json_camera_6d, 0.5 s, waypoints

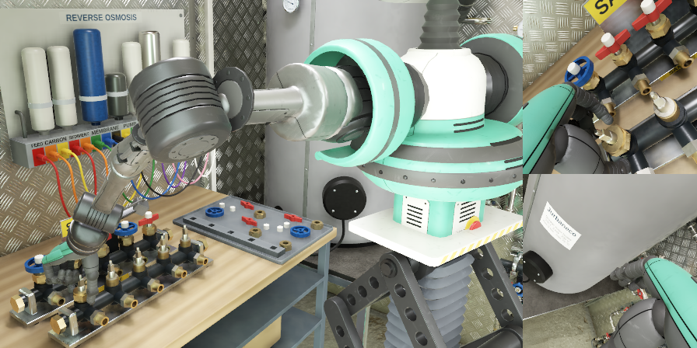R 448 -302 1241, -1 95 31, -13 -31 94, 96, tips 15 -12 123, 21 106 124, 4 106 125, -13 107 122, -28 104 102. L -343 223 923, -1 95 32, 81 20 -56, 29, tips 15 -16 124, 16 -77 126, 6 -44 74, -10 -40 66, -21 -39 59. Base. Camera 597, 1 -95 -32
{"right": {"position": [0.448, -0.302, 1.241], "rotation": [-0.992, 0.033, -0.123, -0.127, -0.311, 0.942], "gripper": 0.096, "thumb": [0.015, -0.012, 0.123], "index": [0.021, 0.106, 0.124], "middle": [0.004, 0.106, 0.125], "ring": [-0.013, 0.107, 0.122], "little": [-0.028, 0.104, 0.102]}, "left": {"position": [-0.343, 0.223, 0.923], "rotation": [0.591, -0.249, 0.767, 0.807, 0.198, -0.557], "gripper": 0.029, "thumb": [0.015, -0.016, 0.124], "index": [0.016, -0.077, 0.126], "middle": [0.006, -0.044, 0.074], "ring": [-0.010, -0.040, 0.066], "little": [-0.021, -0.039, 0.059]}, "base": [0.000, 0.000, 0.000]}

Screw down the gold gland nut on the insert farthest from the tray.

{"right": {"position": [0.448, -0.302, 1.241], "rotation": [-0.992, 0.033, -0.123, -0.128, -0.311, 0.942], "gripper": 0.096, "thumb": [0.015, -0.012, 0.123], "index": [0.021, 0.106, 0.124], "middle": [0.004, 0.106, 0.125], "ring": [-0.013, 0.107, 0.122], "little": [-0.028, 0.104, 0.102]}, "left": {"position": [-0.343, 0.219, 0.922], "rotation": [0.578, -0.253, 0.776, 0.816, 0.193, -0.545], "gripper": 0.029, "thumb": [0.015, -0.016, 0.124], "index": [0.016, -0.078, 0.126], "middle": [0.006, -0.044, 0.074], "ring": [-0.010, -0.040, 0.066], "little": [-0.022, -0.039, 0.059]}, "base": [0.000, 0.000, 0.000]}
